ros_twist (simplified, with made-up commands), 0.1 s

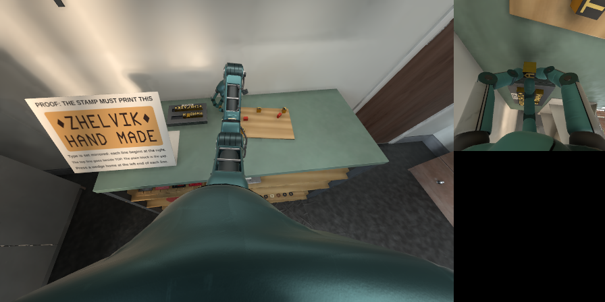R 685 -29 49, 6 38 -92, -90 43 11, 13, tips 0 -19 152, 17 10 152, -5 3 147. Base. Camera 97 -7 599, 50 -5 -86, -11 -99 0

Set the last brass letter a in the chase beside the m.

twist: {linear: {x: -0.013, y: 0.085, z: 0.120}, angular: {x: 0.00, y: 0.00, z: 0.00}}
gripper: {position: 0.000}
thumb: {thumb_x: 0.000, thumb_y: 0.000, thumb_z: 0.000}
index: {index_x: 0.000, index_y: 0.000, index_z: 0.000}
middle: {middle_x: 0.000, middle_y: 0.000, middle_z: 0.000}
cmd_vel: {linear: {x: 0.000, y: 0.000}, angular: {z: 0.00}}
